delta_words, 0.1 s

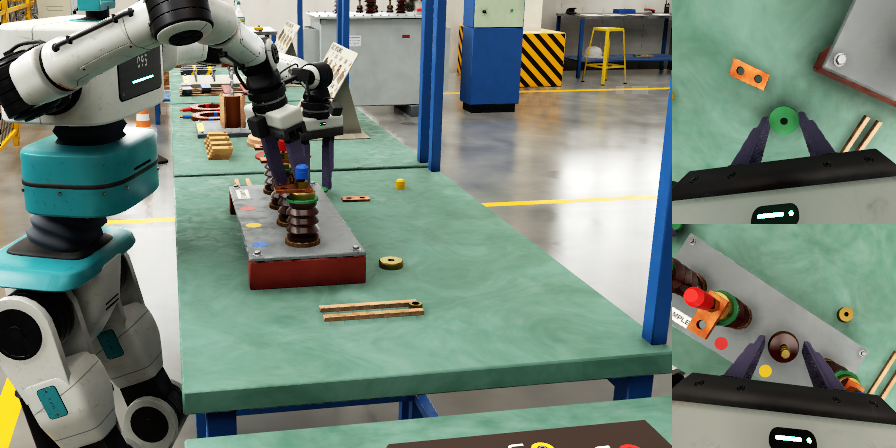R -78 406 1599, 23 96 16, 58 0 -82, 69. L -45 507 2021, 0 100 0, -75 0 -66, 55. Base. Camera 532, 0 28 96, 100 0 0

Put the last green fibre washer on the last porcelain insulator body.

R up 49 near 9 tipnear 1 tipleft 2 L right 10 up 36 near 28 cw 1 close 8 B500500500
